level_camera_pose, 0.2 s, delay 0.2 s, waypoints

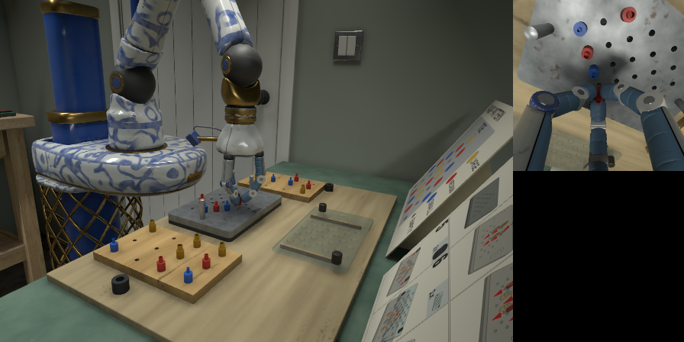R -28 238 628, 0 100 0, 49 0 87, 7, tips 0 -11 146, 10 5 146, -10 6 146. Base. Camera 301, 1 28 96, 100 -3 0
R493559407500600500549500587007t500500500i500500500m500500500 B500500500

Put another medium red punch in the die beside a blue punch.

R493560407499600500549500587000t500510495i488493493m512493493
